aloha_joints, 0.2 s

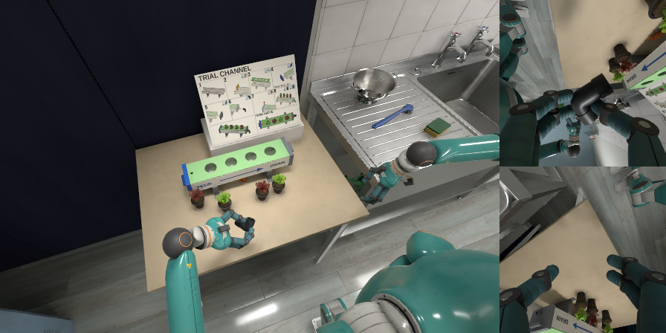R joints 89 52 -73 116 -95 69 107, 411 -28 143, 12 30 -95, -92 39 0, 64, tips 0 -41 146, 12 40 147, -12 40 147. L joints -17 76 35 101 -52 81 6, 333 427 206, 30 -72 -62, 95 21 21, 20, tips 0 18 143, 12 -20 146, -12 -17 145. Torso joints 480. Base. Camera 33 455 933, 58 -9 -81, -19 -98 -2
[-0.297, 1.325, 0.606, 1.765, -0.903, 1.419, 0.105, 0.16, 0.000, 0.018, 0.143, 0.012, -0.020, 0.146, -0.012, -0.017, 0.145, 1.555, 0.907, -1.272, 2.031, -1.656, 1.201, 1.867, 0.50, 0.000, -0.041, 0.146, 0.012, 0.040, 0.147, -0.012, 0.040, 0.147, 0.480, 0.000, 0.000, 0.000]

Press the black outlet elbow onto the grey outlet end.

[-0.294, 1.327, 0.602, 1.761, -0.903, 1.420, 0.103, 0.04, 0.000, -0.016, 0.122, 0.012, 0.013, 0.129, -0.012, 0.011, 0.131, 1.555, 0.905, -1.273, 2.028, -1.655, 1.201, 1.866, 0.51, 0.000, -0.041, 0.146, 0.012, 0.039, 0.147, -0.012, 0.040, 0.147, 0.480, -0.001, -0.024, 0.034]
